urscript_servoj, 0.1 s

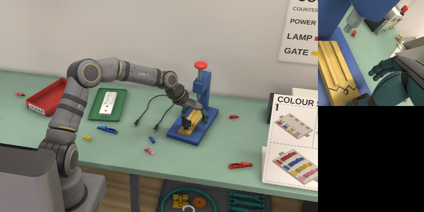R joints 1 45 -45 85 4 34 47, 486 -350 65, 0 0 -100, 18 -98 0, 60, tips 23 4 105, 18 77 105, 3 76 105. Torso joints 512. Base. Camera -762 -463 1010, 80 16 -58, 20 -98 1
servoj([0.0207, 0.7822, -0.7824, 1.4771, 0.0715, 0.5959, 0.8257])
rq_move(66)
set_thumb([0.023, 0.004, 0.105])
set_index([0.018, 0.077, 0.105])
set_middle([0.003, 0.076, 0.105])
set_torso([0.512])
set_base([0.000, 0.000, 0.0000])

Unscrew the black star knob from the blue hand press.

servoj([-0.0408, 0.7372, -0.8137, 1.5706, 0.0507, 0.5642, 0.8449])
rq_move(41)
set_thumb([0.019, -0.003, 0.104])
set_base([0.000, 0.000, -0.0003])
